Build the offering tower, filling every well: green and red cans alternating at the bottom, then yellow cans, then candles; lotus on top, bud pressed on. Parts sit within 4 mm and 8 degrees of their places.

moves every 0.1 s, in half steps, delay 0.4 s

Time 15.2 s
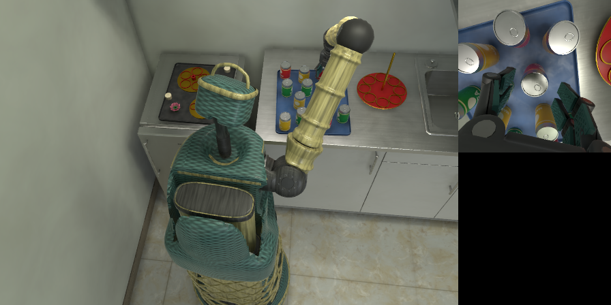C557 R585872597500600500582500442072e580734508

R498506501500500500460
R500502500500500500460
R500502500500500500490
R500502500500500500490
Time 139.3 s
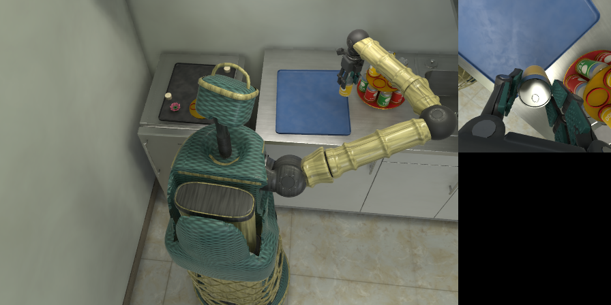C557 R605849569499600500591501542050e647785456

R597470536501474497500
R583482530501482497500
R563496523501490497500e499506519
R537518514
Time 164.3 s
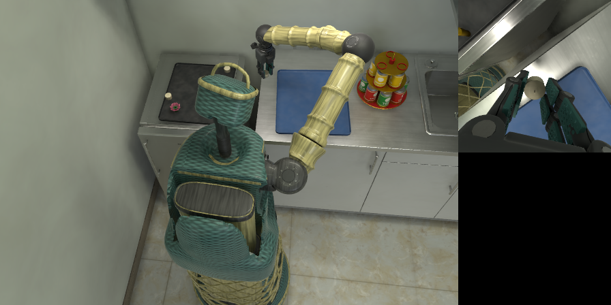C557 R513872611500600501588500548031e595770530

R604470470e562504427
R604470470e560506426
R606470469e557510425
R604470470e553510425
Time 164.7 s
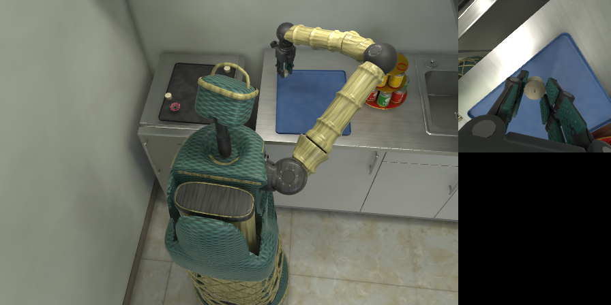C557 R538864603500600501588500548031e612769515

R606470469e549514427
R606470469e546516427
R604468470e541518429
R604468470e538520431
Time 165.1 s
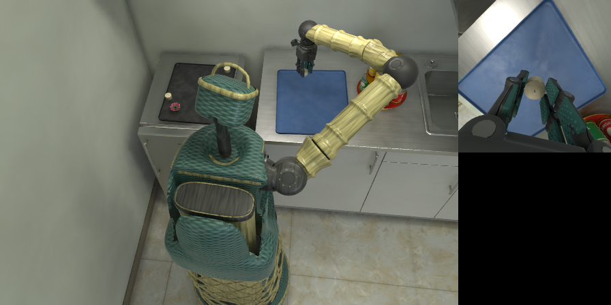C557 R561858597500600500587500548031e625771498

R604470470e535522435
R604470470e532522437
R604470470e528522439
R604470470e524522444
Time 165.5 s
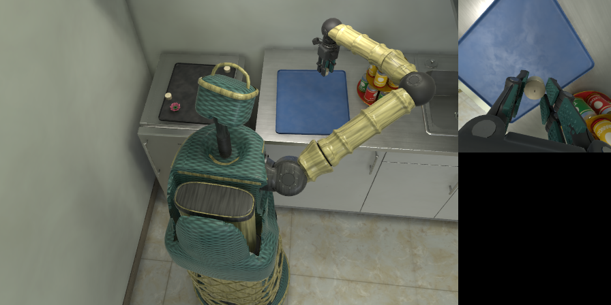C557 R584851590500600501588500548031e635774482

R604470470e522522449
R604468470e520522453
R605468472
R607470475
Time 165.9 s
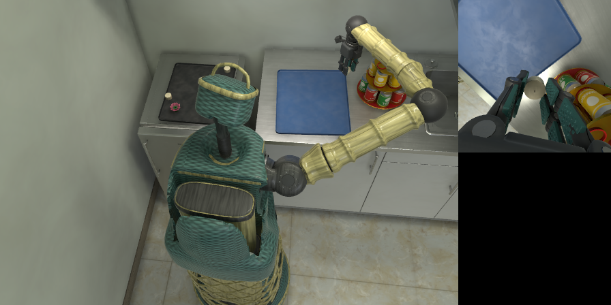C557 R606845583500600501588500548031e642779468

R605468483
R605466497e503506496
R603464512
R588472531499502498500
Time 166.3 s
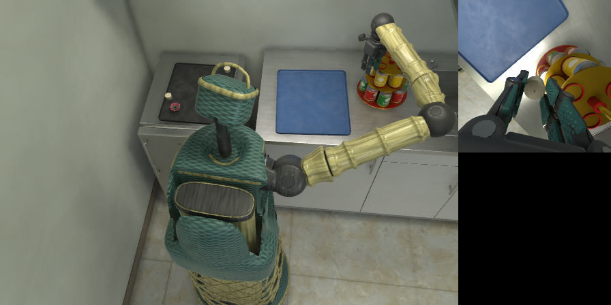C557 R626839577500600501588500548031e646784457

R572482545
R548506542
R529528532
R514544517
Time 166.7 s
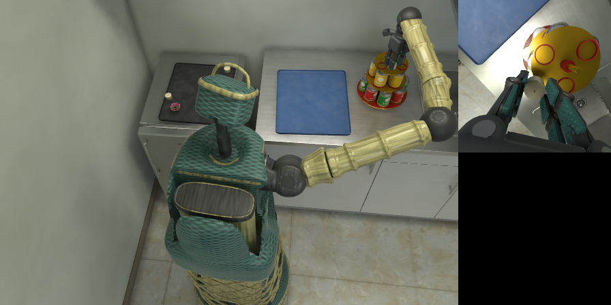C557 R652831575499600500588500548031e647785456

R506550506e507522501
R503534501
hold
hold
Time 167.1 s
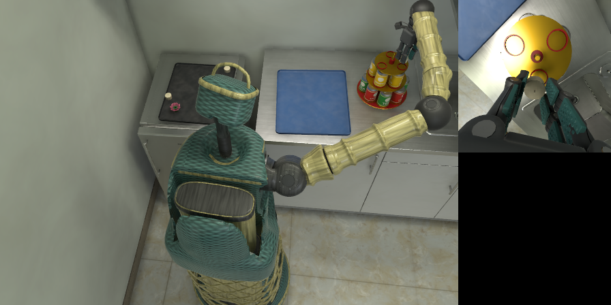C557 R664832584500600500588500548031e644783465

hold
hold
hold
R496498500
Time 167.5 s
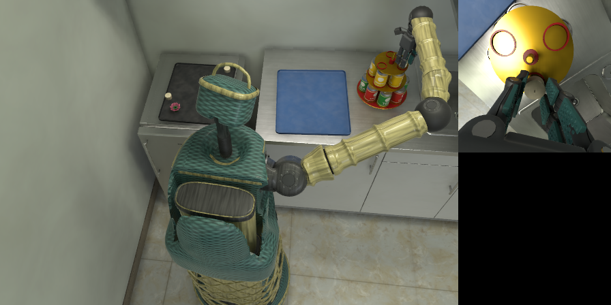C557 R665839584500600500588500548031e645786465

R497498499
hold
R500500500
hold
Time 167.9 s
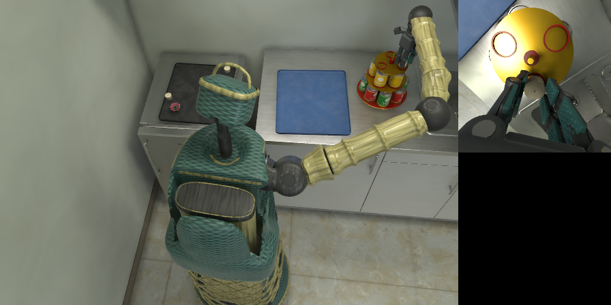C557 R664839584500600500588500548031e645785465

hold
R497506499
R499516498
R499518498
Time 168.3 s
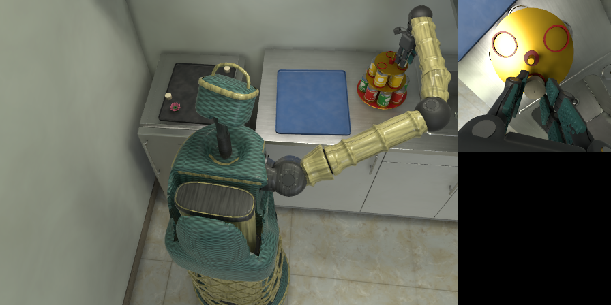C557 R665839584500600500588500548031e645786465

R500512500
R500512500
R498512501500500500520
hold
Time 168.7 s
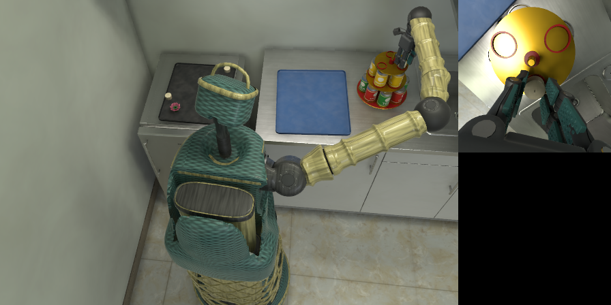C557 R664841584500600500588500548031e645786465

hold
R499496498
R496488497
R496468500
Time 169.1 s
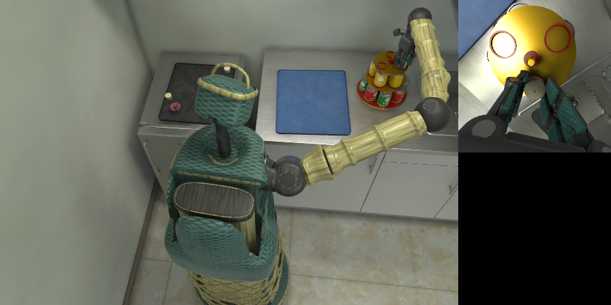C557 R664842584500600500588500548035e646786465

R496442502
R496414500e489472509
R493400499e486470508
R484410504e484470513
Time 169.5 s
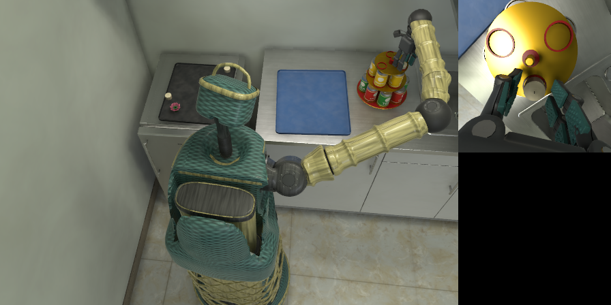C557 R665842584500600500588500548051e646787465

R470432512e484470516
R444460522e484474520
R420484528e485478522
R404508532e487486526
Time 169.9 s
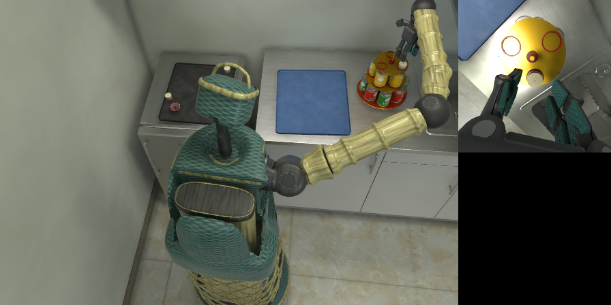C557 R664826584500600501588500548051e643781466

R398522535500498500500e488490527
R398532535e487492530
R398536535e484492534
R400538534e484492536
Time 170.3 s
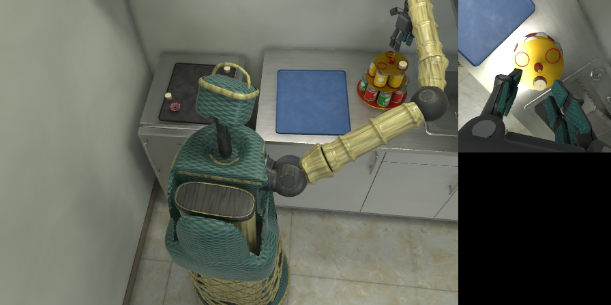C557 R653816589500600500588500548051e640776470

R398538535500498500500e481492540
R398538535e478492544
R400538534501498502500e477494545
R401536536e474494548
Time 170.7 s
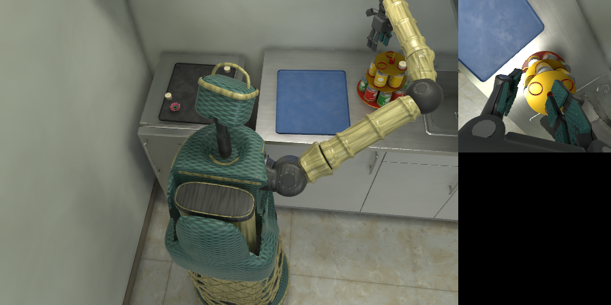C557 R632823596501600500588500548051e637773476

R400538534501498502504e472494552
R398538535e468494554
R401538536e466496555
R400538534500498500500e463496557
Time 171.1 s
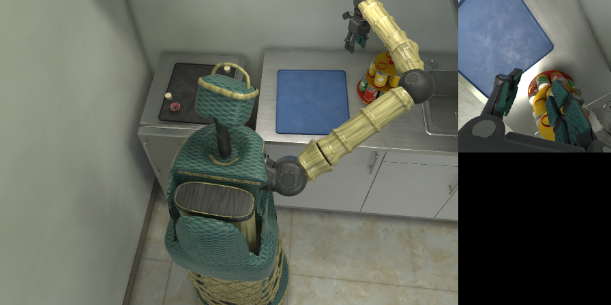C557 R610831604501600500587499549051e632771485

R402536533e459498559
R401536536501498502500e457500558
R401536536e453502560
R400538534e451502561
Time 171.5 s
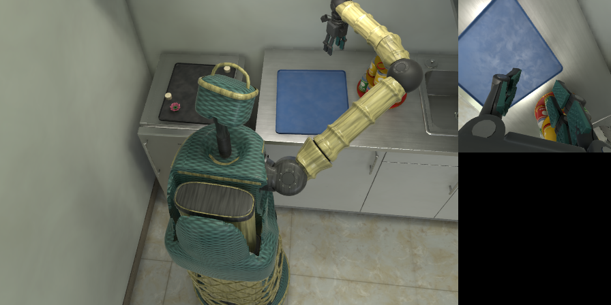C557 R589839612500600500586500550055e625770497

R400538534e449504560
R401536536503498501500e446506559
R403536535e442510561
R403536535500498500500e440512561
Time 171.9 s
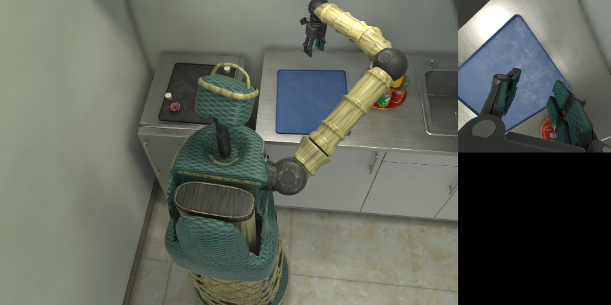C557 R568847619500600499586500551055e615769511

R403538535500498500500e437516560
R401538536e435516556
R400538534e432520556
R400536534503498501500e430520555
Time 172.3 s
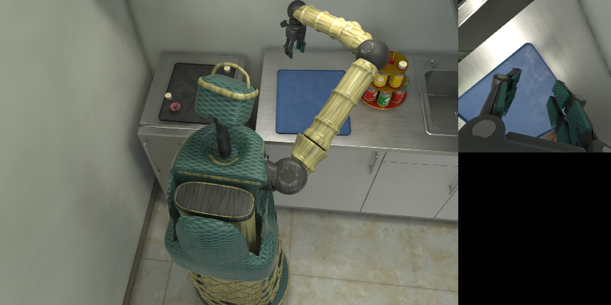C557 R546856627500600500585500552055e603770524

R400538534e426522552
R401536536e423526551
R403538535500498500500e422534550
R403536535e419534547
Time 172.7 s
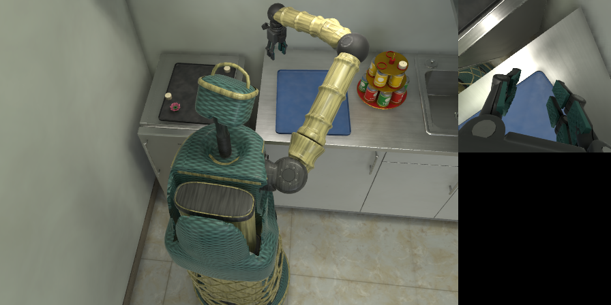C557 R528863634500600499585500553055e588774538

R403538535e415536545
R401536536503498501500e415538540
R401536536e413542537
R403538535e409546534
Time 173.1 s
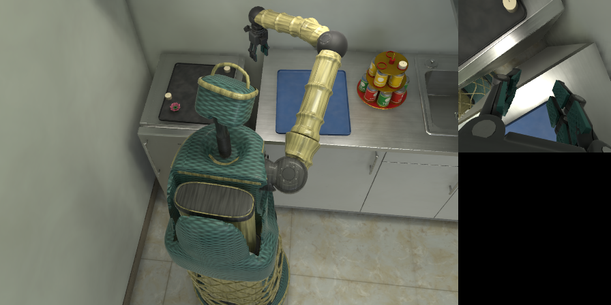C557 R504872642500600499584500554055e571780549

R405542534e407548531
R416548530e416552526
R431556524e429554521
R460558515e456548515
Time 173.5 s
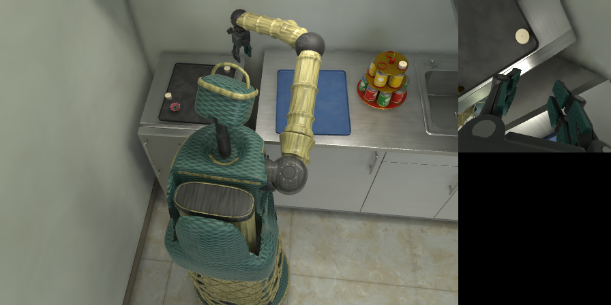C557 R482881650500600499583500555055e552789558

R483554507
R499532503
R503510501502498499500
hold
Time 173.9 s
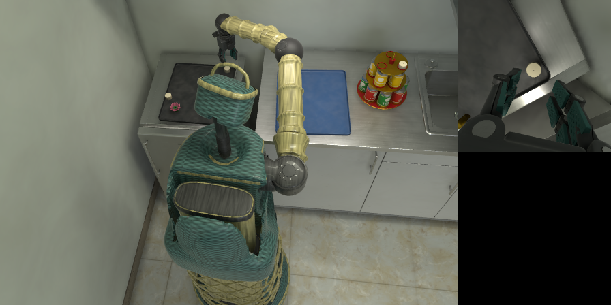C557 R464891657500600499583501555055e534801564

hold
hold
hold
R502500499
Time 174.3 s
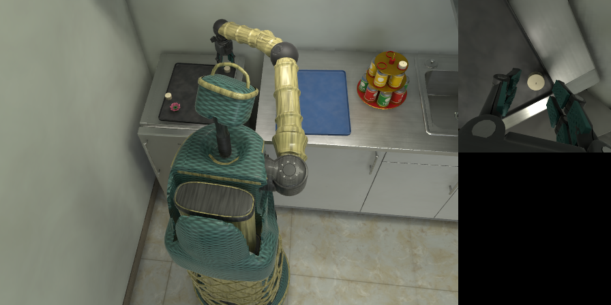C557 R462899658500600500583500555055e531805565

R504500498
hold
R502500499
hold
R500500500
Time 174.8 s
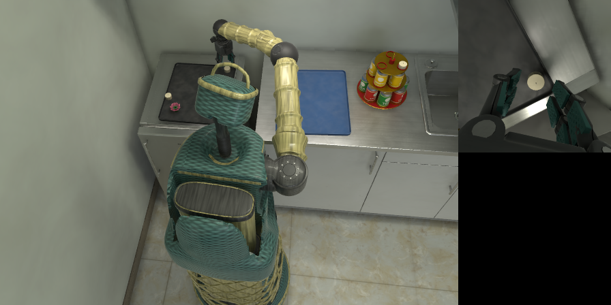C557 R462899657500600500583500556055e531805565

R500502500
R500514500
R500526500
R500534500
R503532501
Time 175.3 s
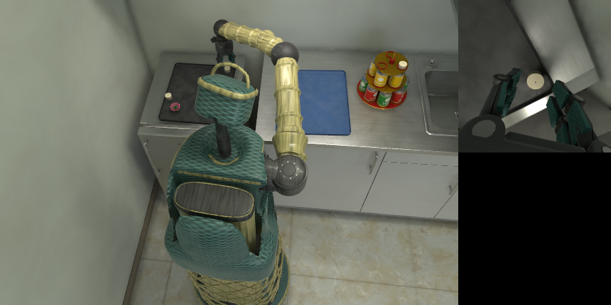C557 R463899657500600500583500556055e531805565

R502524499
R500514500501500502460
R498508501501500502460
R500506500500500500460
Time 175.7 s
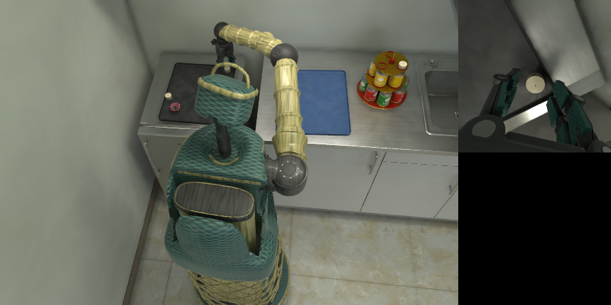C557 R463904657500600500583500556055e531808566

R499504498500500500468
hold
hold
hold
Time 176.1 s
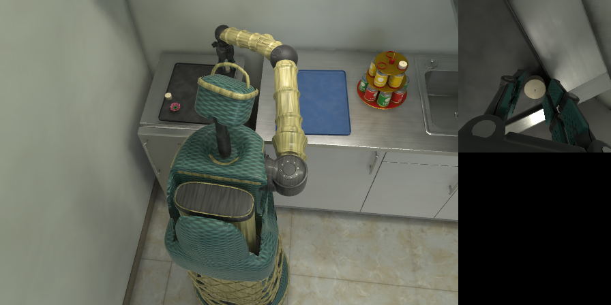C557 R463907658500600500583500556041e531810566

hold
R500480500e504494500
R504452498e510476497
R518424495e523454492
R534412491500502500500e539444488
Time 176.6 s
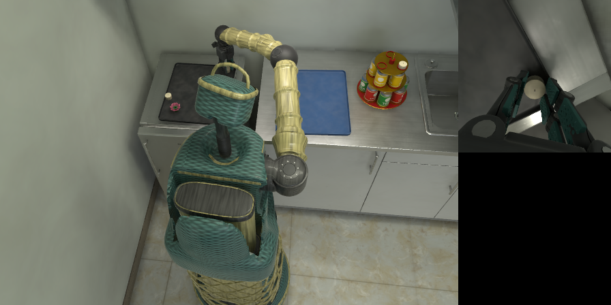C557 R463907658500600500583500556031e531810566

R559416488
R580432483497504499500
R594446480497508499500e581452473
R600456479498510501500e587458471
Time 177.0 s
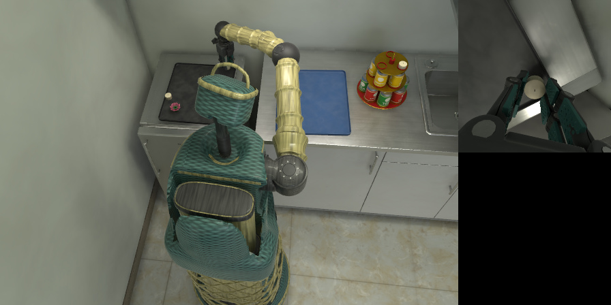C557 R464899657500600500583500556031e534804565

R604464477498512501500e586462469
R604466477498514501500e582466466
R604470477499514498500e578470464
R604470477499516498500e575470461
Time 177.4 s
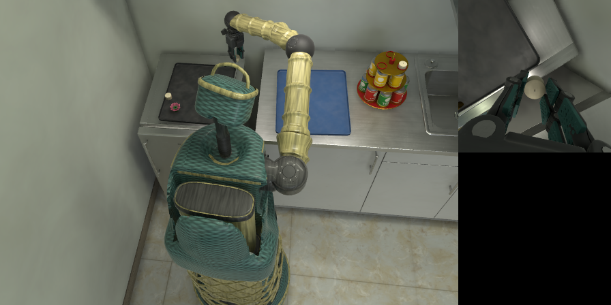C557 R477885654500600500584500553031e548792560

R604468477497516499500e574472459
R604468477498516501500e571476459
R604468477500514500500e569476455
R604468477499514498500e564480455
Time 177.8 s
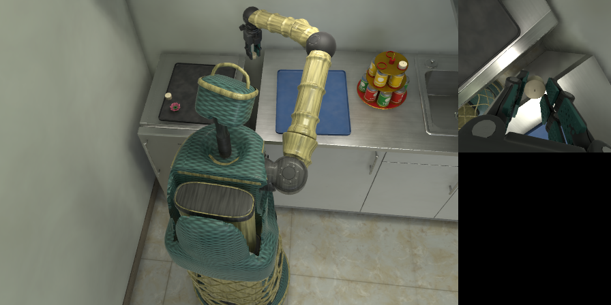C557 R502876649500600501590500544031e566784553

R602468478499516498500e560480456
R602470478498516501500e559482454
R602468478498514501500e557486455
R602468478499514498500e555488454
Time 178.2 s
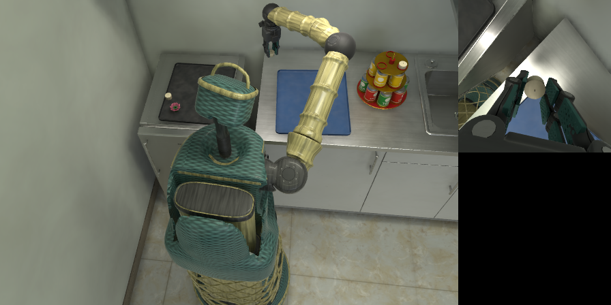C557 R522870645499600500594500535031e582778543

R602470478499514498500e550490454
R602468478500516500500e549490452
R601468476500516500500e547492453
R601468476499514498500e544494455
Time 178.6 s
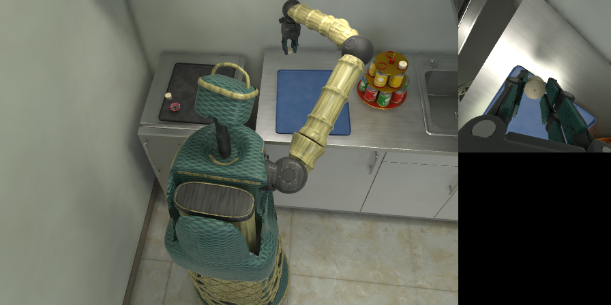C557 R547862639499600500597501523031e596774533

R602468478499514498500e540496457
R602470478499516498500e536496457
R602468478499516498500e534498458
R602466478500514500500e533500461
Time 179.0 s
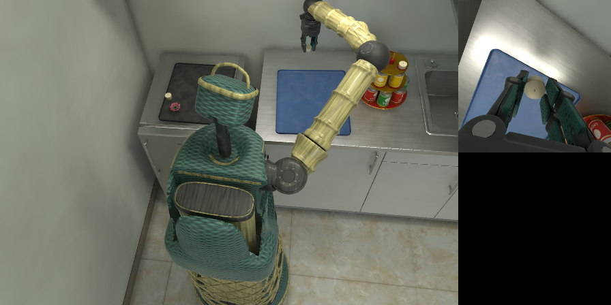C557 R569856634499600500599501511031e607772522

R601468476500514500500e530500463
R602468478499516498500e526502465
R600468479499516498500e524502469
R600468479499514498500e522502470
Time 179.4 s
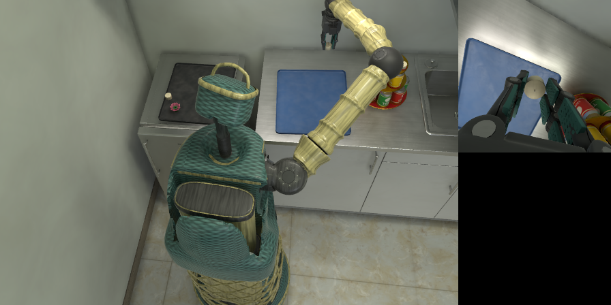C557 R592849629500600500600500500031e615772513

R601470476499514498500e520504473
R601468476500514500500e519504476
R598468476500514500500e516504480
R598468471499514498500e514504481
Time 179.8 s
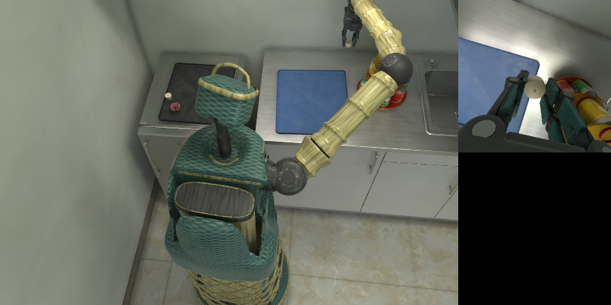C557 R614842625499600500599501489031e622772505

R593468465499512498500e516504475
R585466460501510497500e518500470
R559474454501506497500e521498463
R534484454499504498500
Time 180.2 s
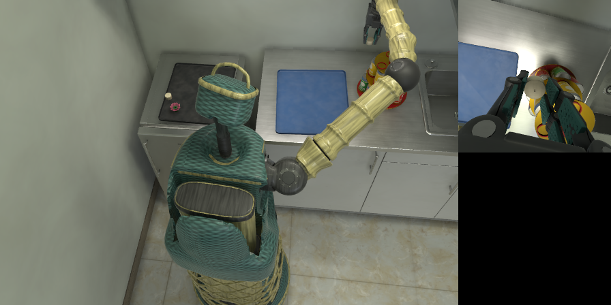C557 R637836619499600500598501478031e626773499

R513510461
R505534472
R501550486
R500550496
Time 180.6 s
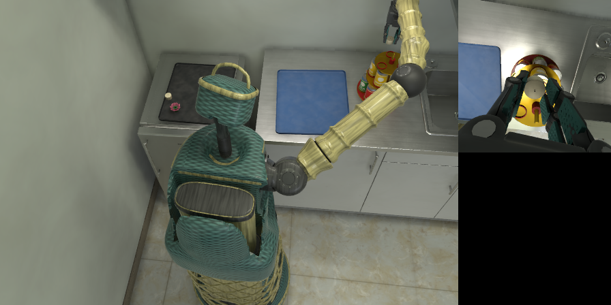C557 R655829611500600500596500471031e630774492

R497532499
hold
hold
hold
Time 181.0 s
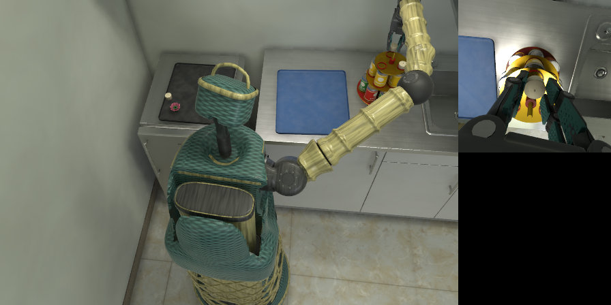C557 R657835604500600500595500470031e634775486

hold
hold
hold
R496498500
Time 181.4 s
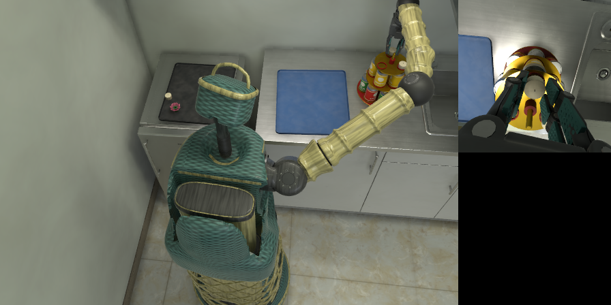C557 R657839604500600500596500470031e634777486

hold
hold
hold
R497504499
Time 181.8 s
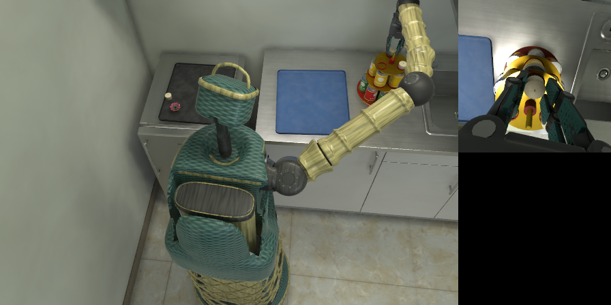C557 R657839604500600500595500470031e634777486

R496510497
R496514497
R497510499
R498506501
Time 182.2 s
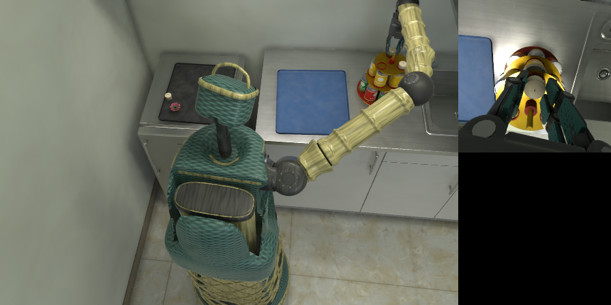C557 R657840604500600500595500470031e634776486

R498500501500500500520
hold
hold
hold
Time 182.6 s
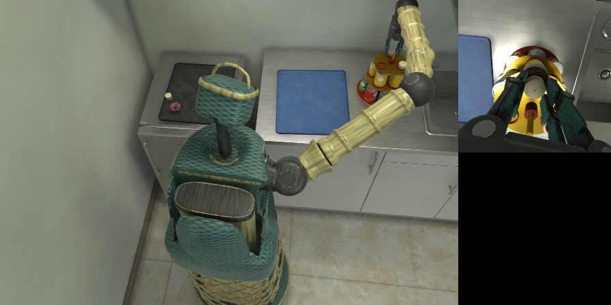C557 R657842604500600500595500470031e635777486

R497494499
R497472499e501498497
R496448502
R492444511
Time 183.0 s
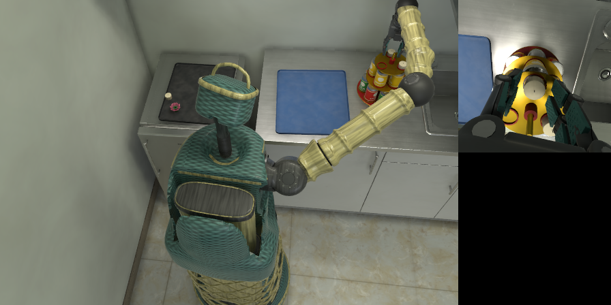C557 R657842604500600500595500470052e635777486

R485454522
R469480535
R453504544500502500500
R427520538e483498528
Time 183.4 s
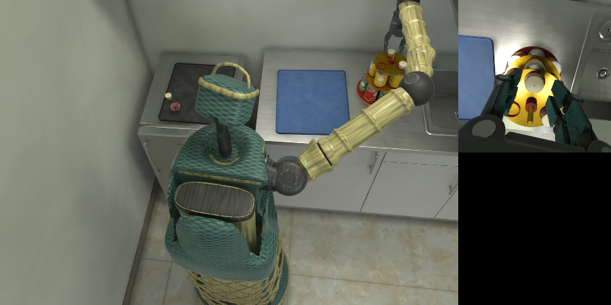C557 R657835605500600500595500470052e634776486

R405522527500502500500e486494517
R394522515502502499500e490490508
R388520509502504499500e490486503
R389520506500504500500e486484508
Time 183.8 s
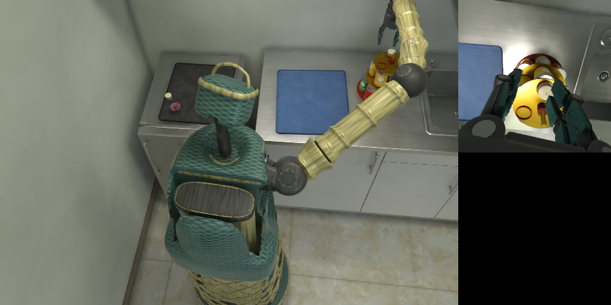C557 R649833613500600500595500469052e630773493

R391520505499504503500e483484511
R390520503501504502500e483484514
R392520503501504502500e481484515
R392520503501504502500e478486521
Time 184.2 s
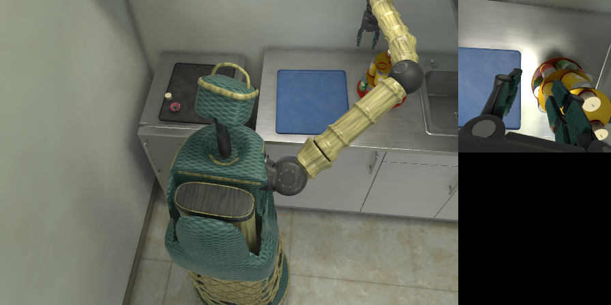C557 R626838616501600500594499467052e627771495

R390522503501506502500e475486525
R390522503e470484528
R392522503498504501500e467486532
R392520503498504501500e465488535
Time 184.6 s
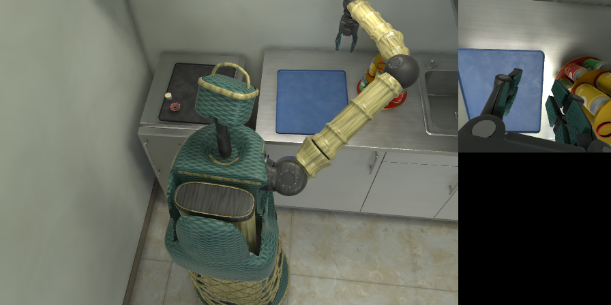C557 R603843617500600500593500464052e623767498

R393520504501504502504e462488535
R391522505501504502500e458488537
R390522503500504500500e456488540
R390520503500504500500e454490541
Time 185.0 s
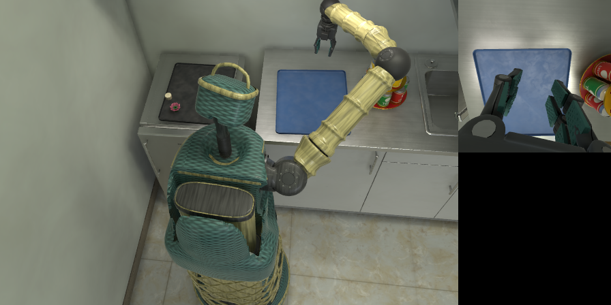C557 R579848617500600500592499461052e616764505

R392522503501506502500e451490540
R392522503e447492541
R393520504501504502500e444492543
R393522504500504500500e439494543
